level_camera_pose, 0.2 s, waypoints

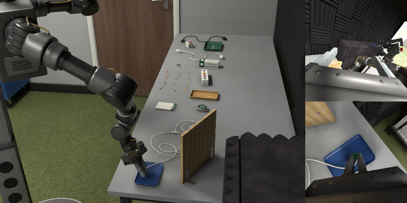R -79 1011 1219, 41 87 -28, -56 0 -83, 11. L -228 336 1515, 60 7 -80, -78 -16 -60, 110. Camera 1039, -2 48 88, 100 4 0
R480753555541587472444500417011 L443584629560507420422484440110

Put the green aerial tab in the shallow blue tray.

R482753554542586472444500417033
